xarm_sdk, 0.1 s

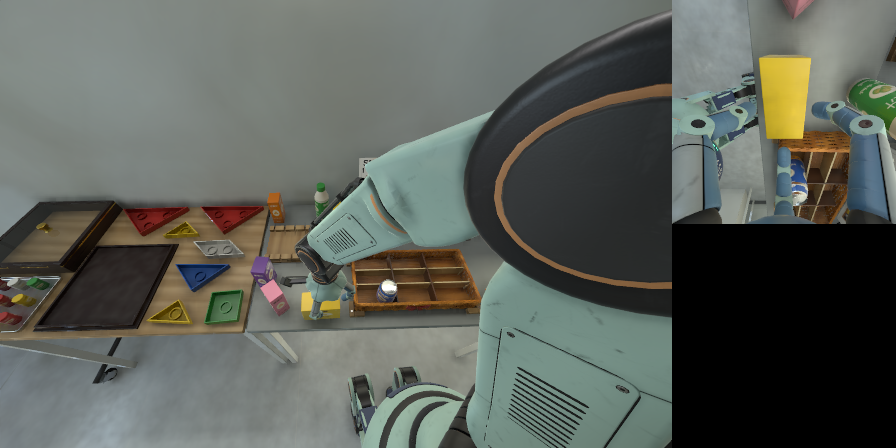R 270 190 900, 0 -1 -100, 82 -57 1, 71, tips 0 -44 146, 38 22 146, -37 22 146. Base. Camera 49 199 1490, 62 -9 -78, -14 -99 0
arm.set_servo_cartesian([270.2, 190.4, 899.6, 179.5, 0.5, 55.4])
arm.set_gripper_position(425)
arm.move_thumb(0.0, -43.7, 146.3)
arm.move_index(37.9, 21.8, 146.5)
arm.move_middle(-37.5, 21.5, 146.5)
base.move(0.0, 0.0, 0.0)

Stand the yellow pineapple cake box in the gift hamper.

arm.set_servo_cartesian([269.9, 189.5, 879.6, 179.9, 0.7, 55.4])
arm.set_gripper_position(427)
arm.move_thumb(0.0, -43.9, 146.3)
arm.move_index(37.9, 21.7, 146.4)
arm.move_middle(-37.7, 21.7, 146.5)
base.move(-0.2, -0.1, 0.0)
